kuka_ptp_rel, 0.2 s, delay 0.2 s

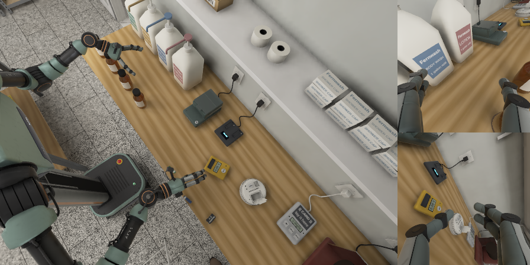R joints -31 65 121 -31 -38 113, 526 -445 204, 95 -18 -26, 19 -35 92, 36, tips 0 -27 146, 12 26 147, -12 26 147. L joints 15 26 91 66 -62 29, 633 259 158, 63 -57 -53, -75 -63 -21, 126, tips 0 75 145, 12 -74 147, -12 -74 147. Torso joints 845. Camera 418 -502 1054, 25 23 -94, 79 -61 6

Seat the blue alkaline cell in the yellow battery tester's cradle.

R: PTP_REL {A1 2.17, A2 -4.02, A3 1.56, A4 3.01, A5 -6.44, A6 -0.45}
R: GRIP(36.2)
L: PTP_REL {A1 -0.08, A2 0.02, A3 0.12, A4 -0.01, A5 0.01, A6 0.07}
